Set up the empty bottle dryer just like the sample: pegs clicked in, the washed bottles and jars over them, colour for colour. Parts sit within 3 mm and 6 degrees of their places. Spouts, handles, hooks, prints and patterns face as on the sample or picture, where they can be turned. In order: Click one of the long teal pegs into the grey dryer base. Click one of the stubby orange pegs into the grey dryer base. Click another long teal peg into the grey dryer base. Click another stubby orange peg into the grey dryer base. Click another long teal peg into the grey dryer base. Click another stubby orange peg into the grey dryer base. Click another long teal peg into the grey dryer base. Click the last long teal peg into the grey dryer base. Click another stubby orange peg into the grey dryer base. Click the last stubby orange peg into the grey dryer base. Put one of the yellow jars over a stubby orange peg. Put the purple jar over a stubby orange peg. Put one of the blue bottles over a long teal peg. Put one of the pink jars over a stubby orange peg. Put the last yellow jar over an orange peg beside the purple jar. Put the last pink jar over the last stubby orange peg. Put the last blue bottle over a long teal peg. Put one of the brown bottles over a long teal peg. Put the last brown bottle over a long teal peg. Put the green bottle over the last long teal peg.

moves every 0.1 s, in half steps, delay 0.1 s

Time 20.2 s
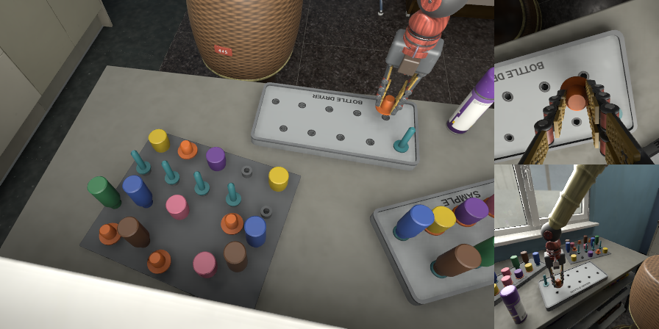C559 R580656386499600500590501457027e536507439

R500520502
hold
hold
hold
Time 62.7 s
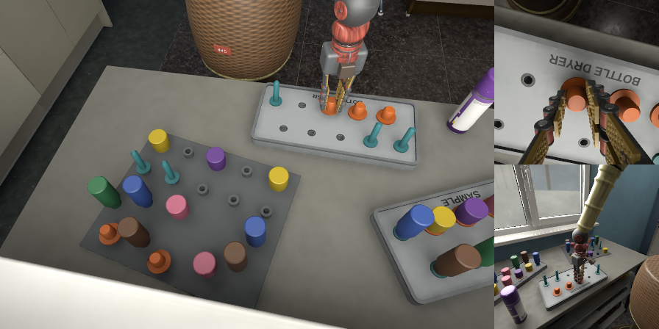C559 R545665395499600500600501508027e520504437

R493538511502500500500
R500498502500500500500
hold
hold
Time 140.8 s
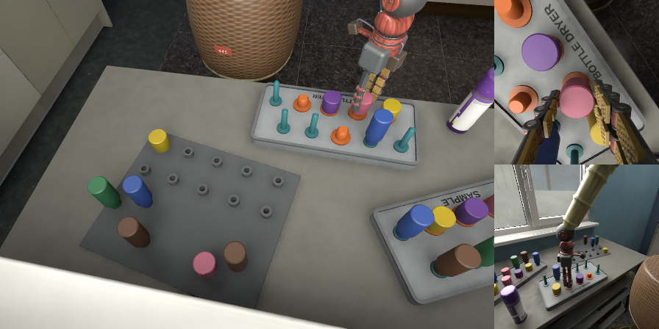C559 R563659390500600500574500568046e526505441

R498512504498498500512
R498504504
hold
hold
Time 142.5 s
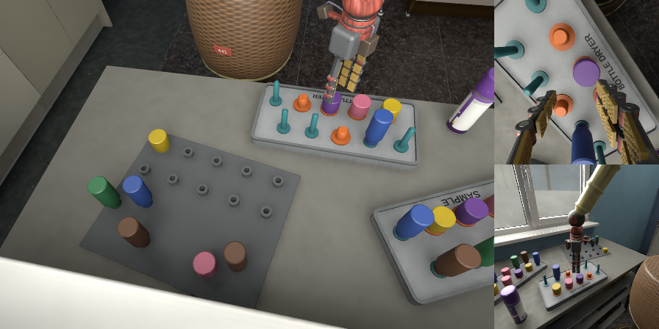C559 R539645387501600500573500568061e508493446

R387496484
R385498484
R385498482
R387498482
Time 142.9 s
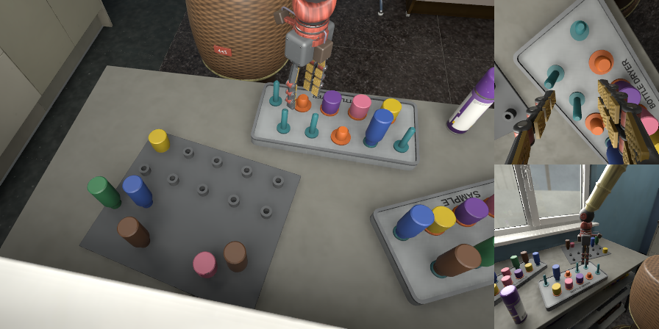C559 R517645383501600500573499568061e497492445

R387498482
R387502484
R385506484
R387508484
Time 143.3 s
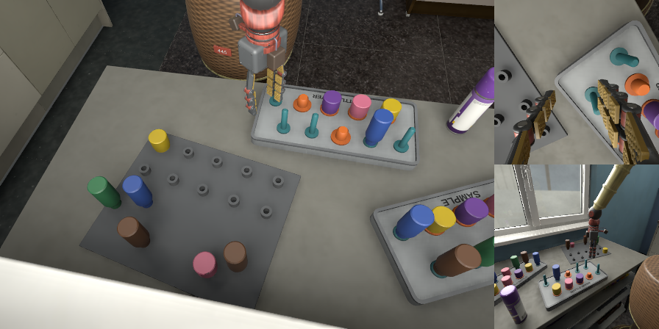C559 R494645380501600500573499568061e487492443

R387510482
R387512482500502504500
R387512484
R387512484
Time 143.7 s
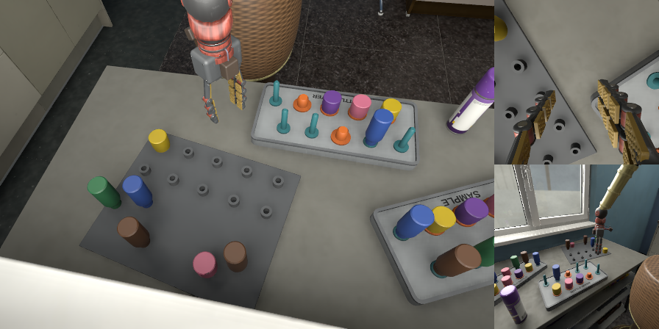C559 R471648376501600500574499568061e476495439

R387512484
R385512482
R387512482
R399514484
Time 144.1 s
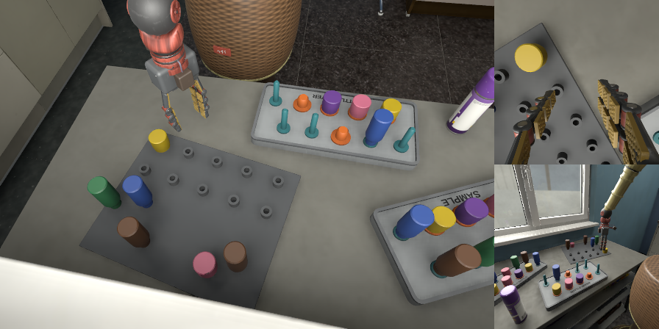C559 R449651373501600500574499568061e465499435

R413518487
R439522491
R462522495
R484512498
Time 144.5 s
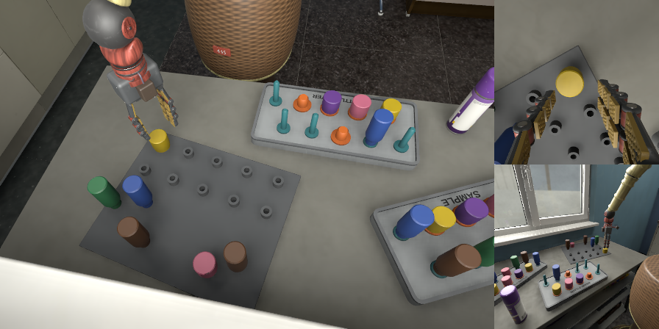C559 R433655370501600500574499568061e457504432

hold
R500496502
hold
R500502504
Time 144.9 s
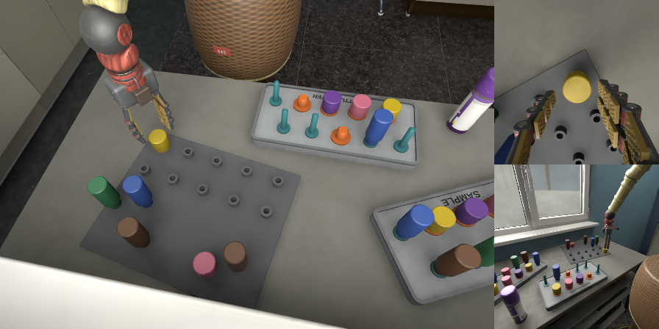C559 R432656370500600500574500568061e457504431

R498516504
R498532504
R498540504
R498536502500500500484
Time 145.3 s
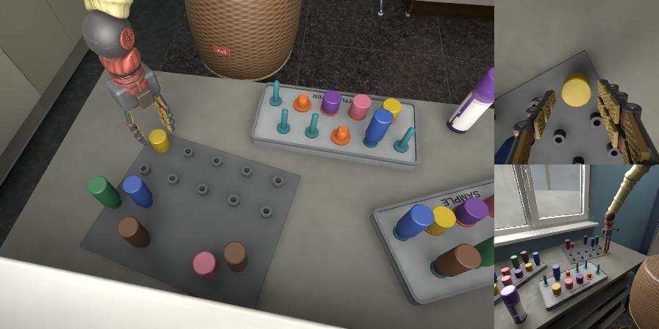C559 R432661370500600500574500568061e456508429

R500526504
R500516502
hold
hold
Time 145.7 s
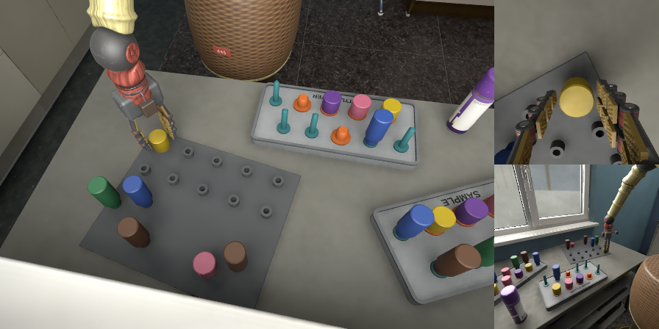C559 R432667370500600500574500568051e455511426

hold
hold
R498470504
R503442504
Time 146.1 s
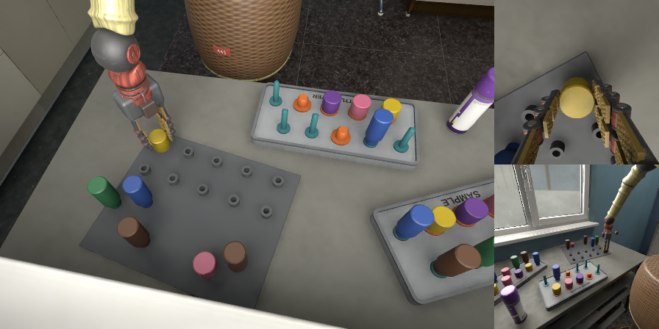C559 R432666370500600500574500568046e455510427

R529422512498496500500
R562426524500492500500
R591444531500490500500
R605462533500490500500
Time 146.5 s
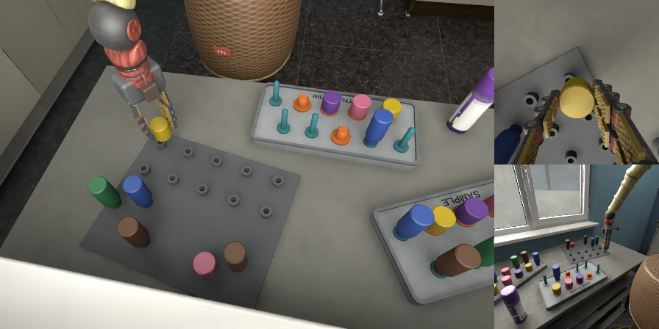C559 R439652373499600499571501570046e464499436

R613476536502490498500
R613476536502488498500
R612478540500488498500
R612478540500488498500
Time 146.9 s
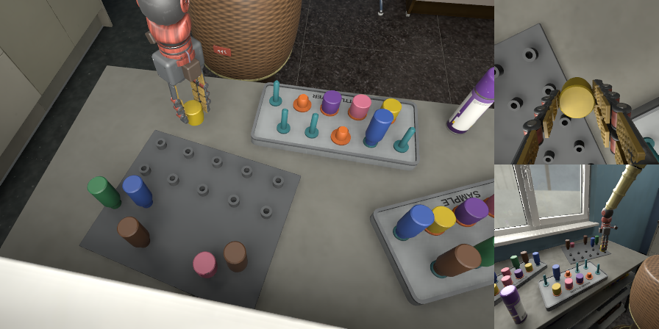C559 R462647379499600500566501576046e476493443

R612478540500488498500
R612478538500488498500
R612478538500490498500
R612478538502490496500
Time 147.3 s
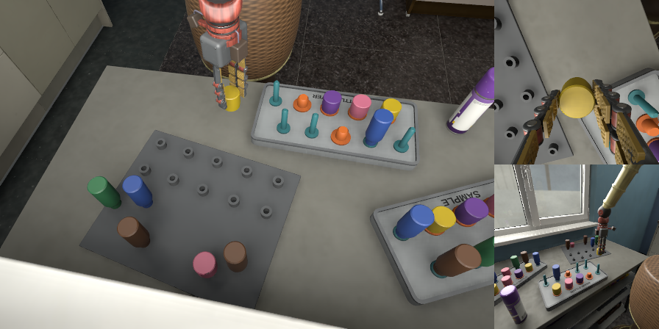C559 R485643386498600499559502581046e486488450

R612482538502488496500
R612490538500488496500
R614502538500488498500
R611514535500488498500
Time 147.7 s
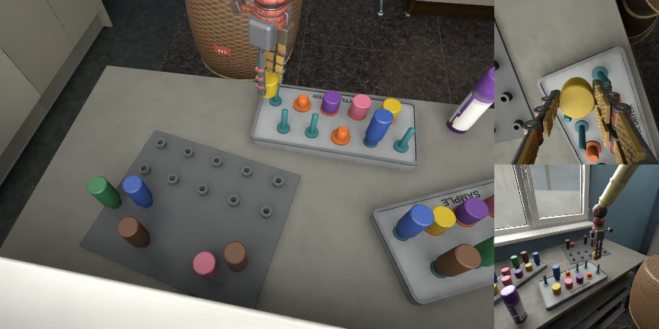C559 R508641394499600499553501585046e496487455

R595530530500490498500
R572544525500494496500
R539546515
R513540508
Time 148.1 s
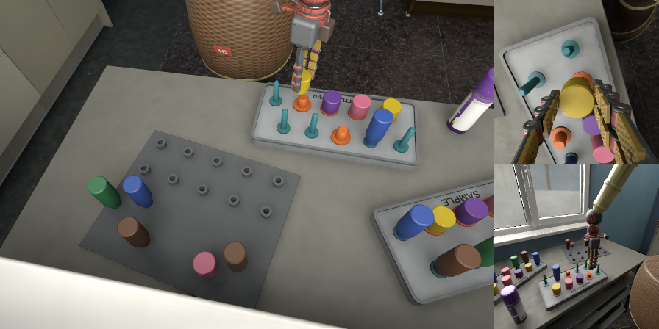C559 R526648399499600499548501588046e504491451

R500524502500498498500
hold
hold
hold
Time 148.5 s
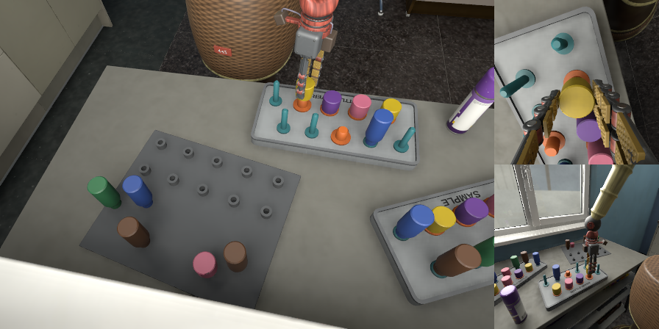C559 R527652399499600500547500588046e505493449

R500514502
R498530502
R498538502
R498530502
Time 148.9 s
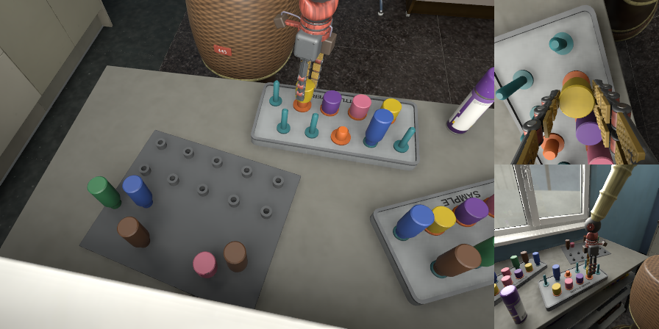C559 R527657399499600500547500588046e507496445

R500522502
R500512504500500500512
R500506504
hold
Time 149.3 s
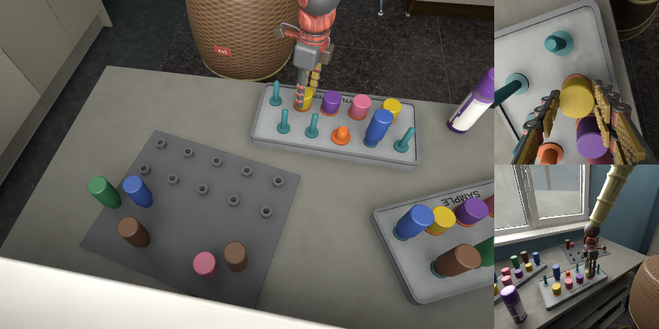C559 R527661399499600500547500588046e508498443

hold
hold
hold
hold
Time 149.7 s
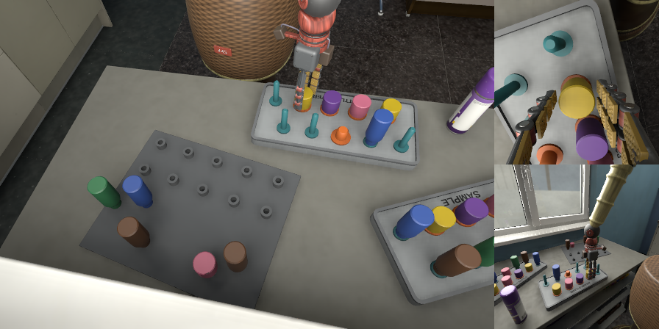C559 R527662399499600500547500588058e508499443

hold
R498470504
R496442500
R488418482
R478418463500502500503
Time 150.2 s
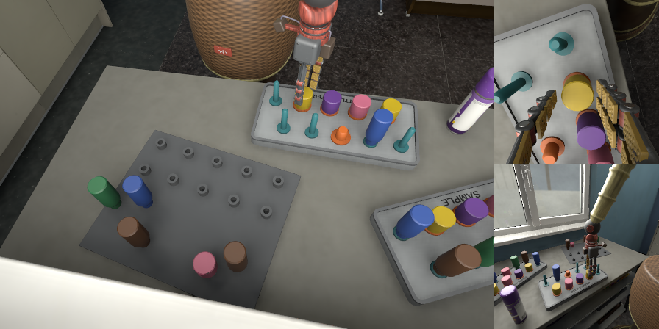C559 R526652398500600500547500588058e505493448

R464436433500502500500
R452458412500500500500
R446478399
R444484399
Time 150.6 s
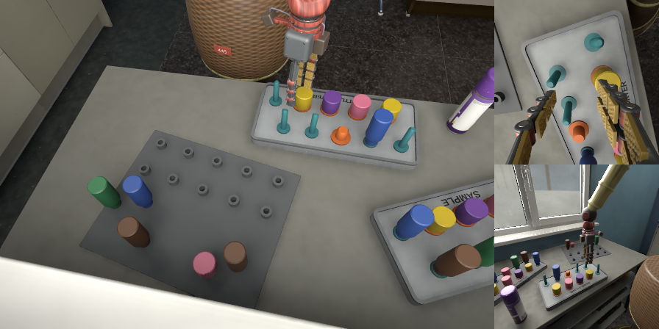C559 R517643381500600500547500588061e499492445

R443486401
R443486403
R443486403
R443486401
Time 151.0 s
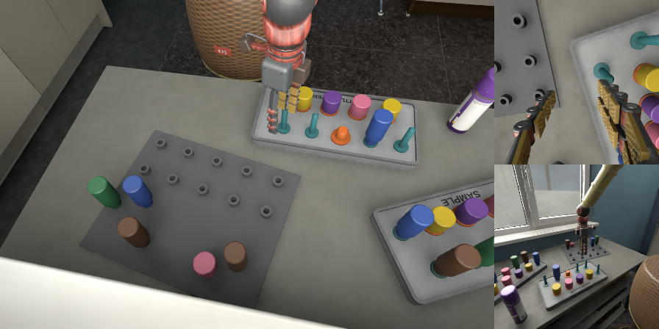C559 R506641361500600501547499588061e494497434

R444486399
R443488401
R445486401
R445486401
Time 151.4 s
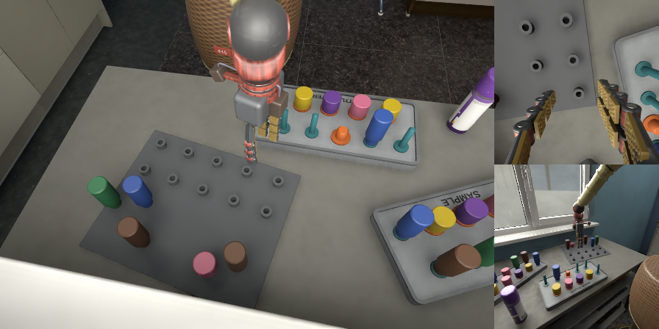C559 R494639339500600501547499588061e489504422

R445486401
R443486401
R443486401
R443488403
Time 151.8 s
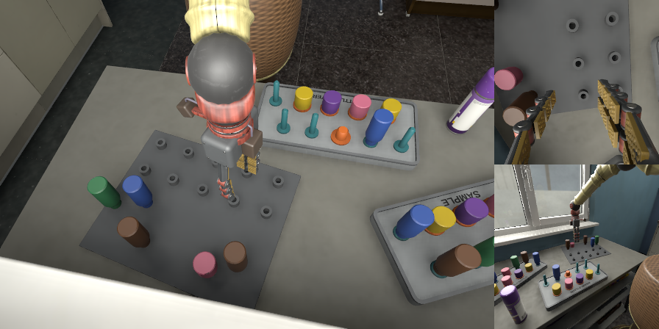C559 R483637318500600501547499588061e483515410

R445492403
R447498403
R450506411
R457514424
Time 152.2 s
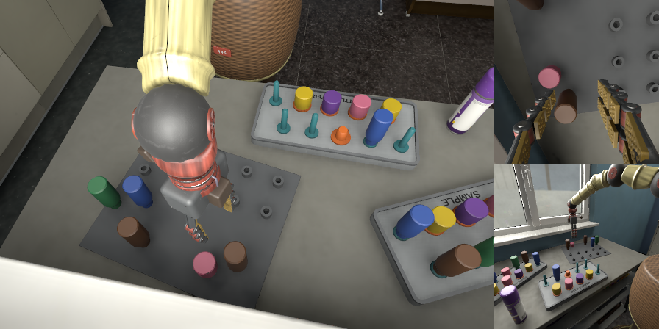C559 R472637298500600501547499588061e478532398

R470520448
R483522472
R493512491
hold
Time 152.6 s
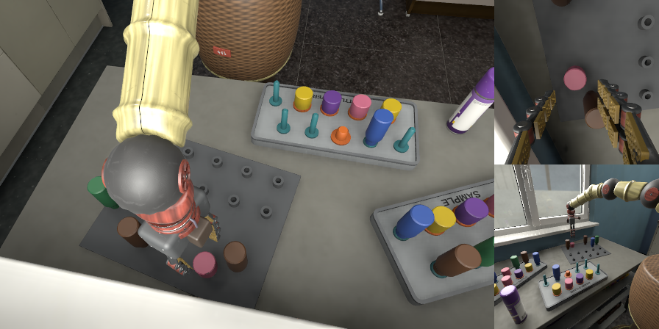C559 R467642290500600501547499588061e476543392

R500494504
hold
R498502502
R496526502
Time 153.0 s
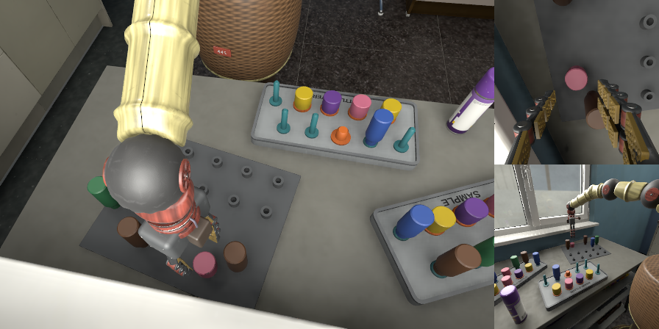C559 R467642290500600500547500588061e476544392

R496552503
R497576506
R498582504
R500574504
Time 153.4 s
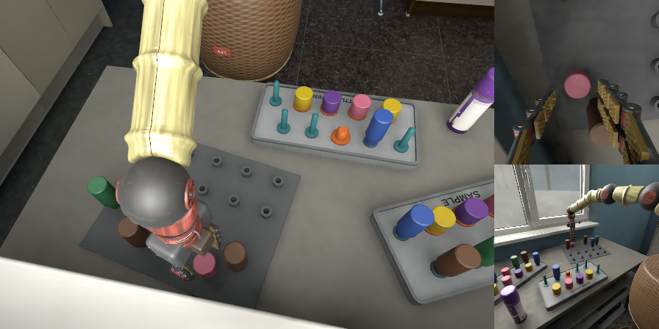C559 R467656290500600500547500588061e475552390

R500558504498500500484
R500538504
R497524506
R497510506
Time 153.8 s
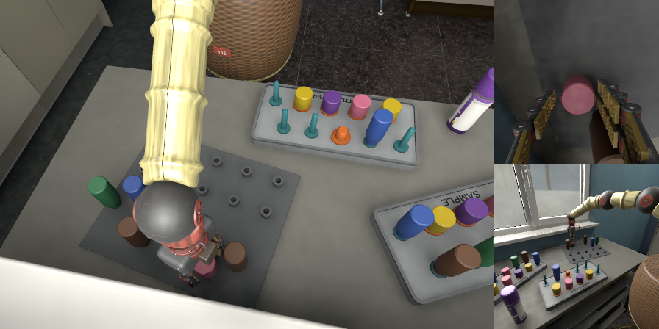C559 R467666290500600500547500588059e475558389

hold
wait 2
R500496504
hold
R500482504
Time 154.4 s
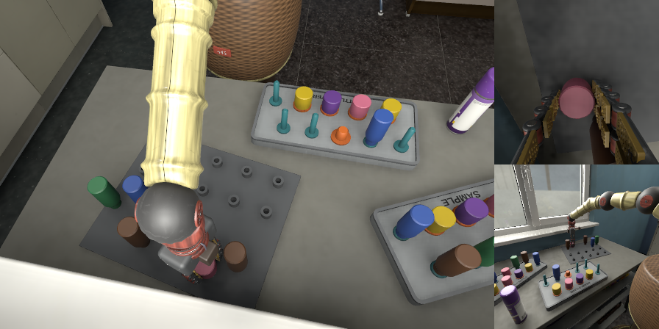C559 R467667290500600500547500588046e475558389

R500458504
R500428504
R499404506
R505390509
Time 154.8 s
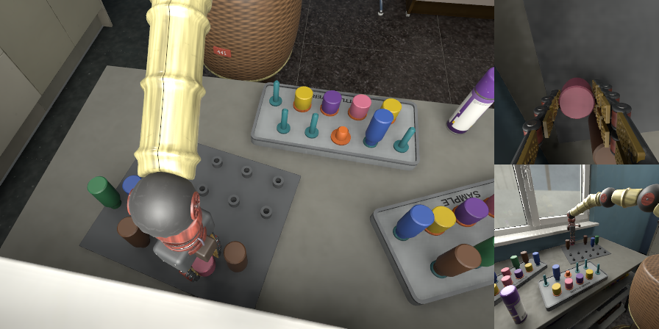C559 R467655290500600499547500588046e475550391

R512390518
R528408536
R550434556
R570460575
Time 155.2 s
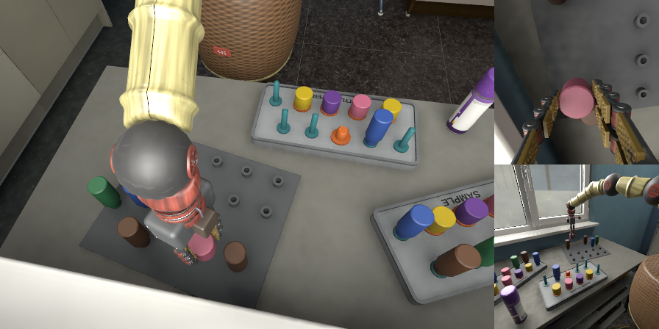C559 R472637295500600499547501588046e478533397

R579482582
R577496582
R575508582
R575512582
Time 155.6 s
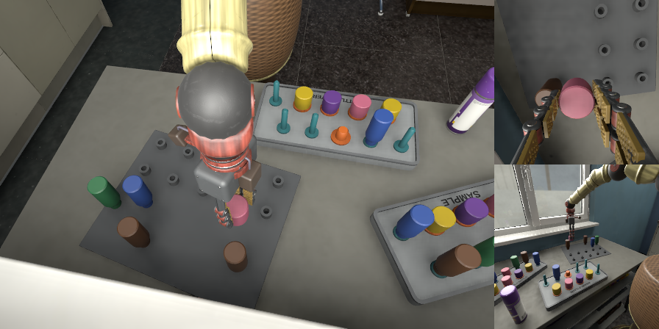C559 R489636311500600499547501588046e486518407

R575514582
R577512582
R577514582
R577512582
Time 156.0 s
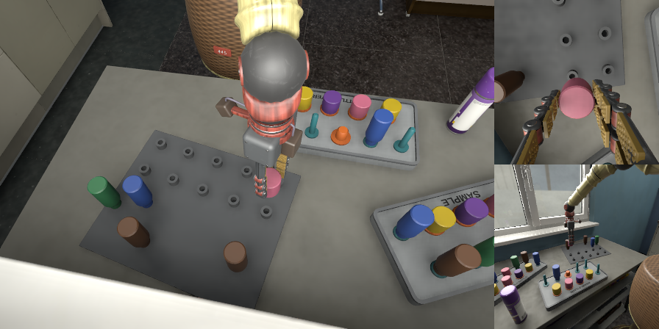C559 R505639327499600499547501588046e494510416

R575514582
R575514582
R575514582
R577512582
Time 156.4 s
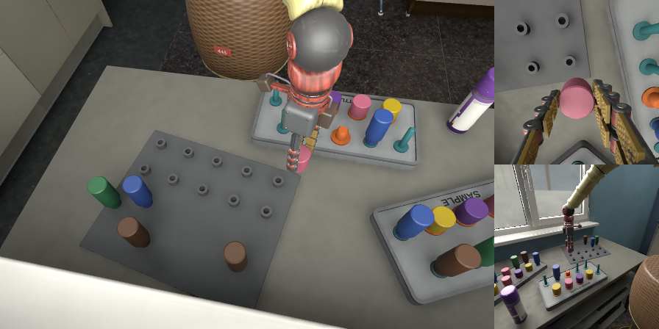C559 R521643344499600499547501588046e502505424

R577514582
R577514580
R575514580
R572514575
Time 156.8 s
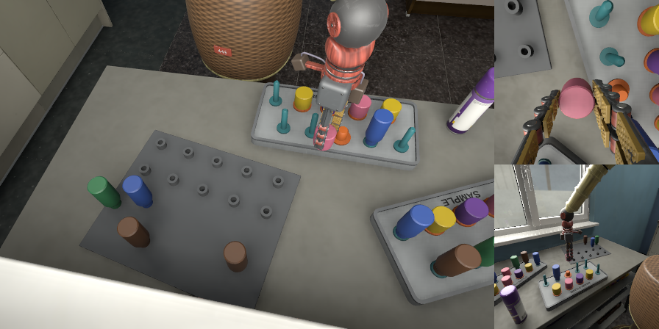C559 R537647359499600499547501588046e510502431

R562516570
R548520554
R530520536
R516516518
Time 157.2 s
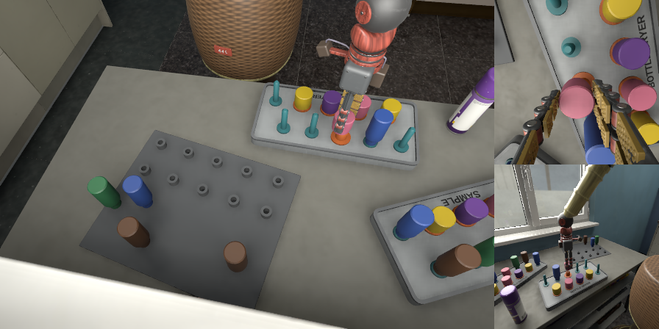C559 R548651370499600499547501588046e516503434

hold
hold
hold
hold
